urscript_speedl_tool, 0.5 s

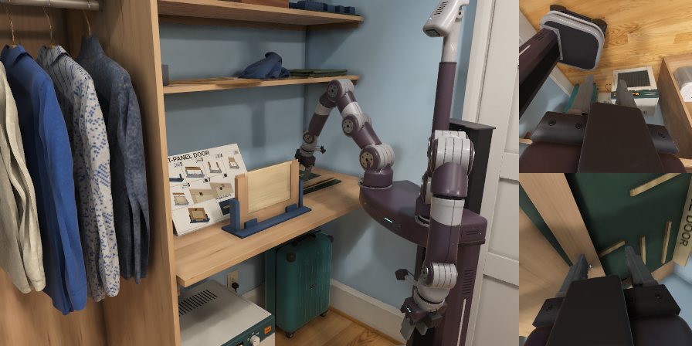R 200 552 1909, -15 92 37, -53 -39 75, 64. L 404 699 915, -6 94 32, -95 5 -32, 40. Base. Camera 1514, 0 28 96, 100 1 0

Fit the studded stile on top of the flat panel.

speedl(in_tool([-0.047, -0.027, -0.048, 0.45, 0.15, -0.19]), a=5) # right
rq_move(80) # right
speedl(in_tool([-0.001, -0.001, 0.000, 0.00, 0.00, 0.00]), a=5) # left
rq_move(147) # left
set_base([0.000, 0.000, 0.000])
